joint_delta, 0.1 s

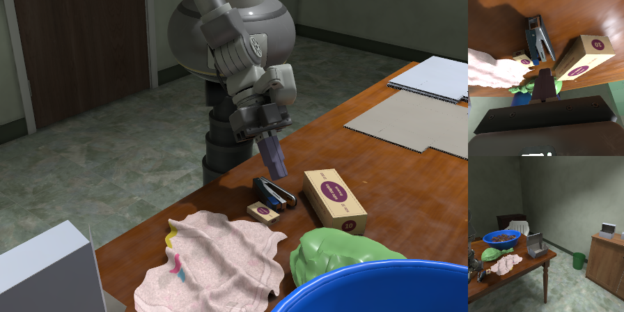R joints 32 72 33 107 -1 -23 -53, 595 28 65, 59 28 -76, -42 91 0, 0. Torso joints 217. Camera 1386 -138 539, -87 10 -48, 10 100 2

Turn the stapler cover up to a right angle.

R499506499498498497499500
